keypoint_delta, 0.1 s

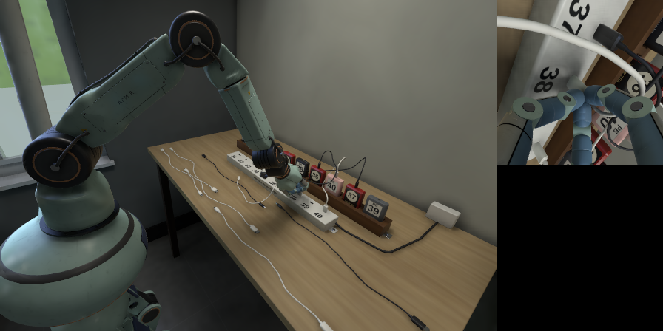R 199 487 727, 53 73 43, 62 -68 40, 2, tips 0 -4 146, 9 7 148, -8 7 147. Base. Camera 556, 2 48 88, 100 -3 0

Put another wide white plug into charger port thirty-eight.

R500511500501498500496504497t500503498i491492495m507493496 B500500500
